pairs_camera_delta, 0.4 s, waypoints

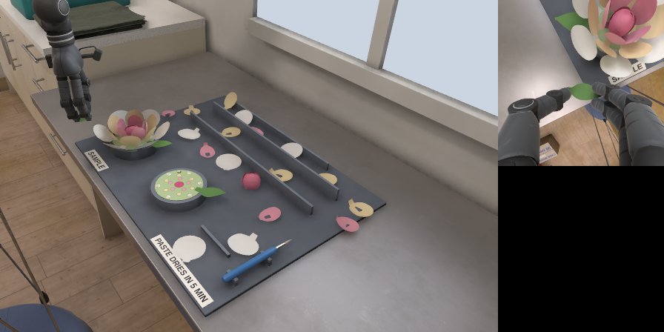R -443 -153 1097, 6 82 57, 11 56 -82, 36, tips 0 -29 176, 15 28 178, -15 30 177. Base. Camera 634, 3 -80 -60

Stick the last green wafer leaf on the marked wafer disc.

position x=+33 y=-11 z=-32 rotation rx=+1.3 ry=+16.3 rz=+12.2 grip=-3 thumb thumb_x=+0 thumb_y=+2 thumb_z=+0 index index_x=+0 index_y=-2 index_z=+0 middle middle_x=+0 middle_y=-1 middle_z=+0 | base forward=+0 left=+0 turn_left=+0.0
